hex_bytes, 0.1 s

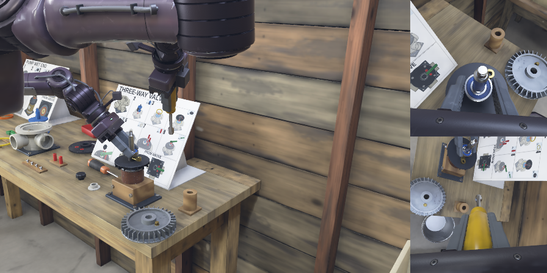R -80 228 900, -3 84 55, 35 -51 79, 26. L -208 415 1045, 69 72 -7, -10 0 -100, 38. Base. Camera 1373, 1 33 94, 100 -3 0

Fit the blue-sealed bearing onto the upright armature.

8017FC7FB800800800FFF8008008008008008007FF800800800
